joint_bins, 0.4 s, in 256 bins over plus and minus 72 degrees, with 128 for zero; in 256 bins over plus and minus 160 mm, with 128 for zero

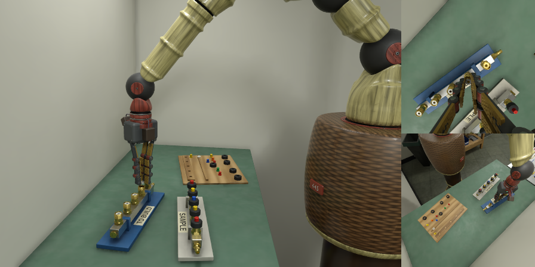R joints 18 45 27 69 0 38 -140, 675 -210 947, 0 0 -100, -85 -52 0, 13. Torso joints 410. Base. Camera 771 769 1333, -27 -93 -24, -96 27 3

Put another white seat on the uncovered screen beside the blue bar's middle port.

128 129 128 127 128 128 128 19 128 128 128 128
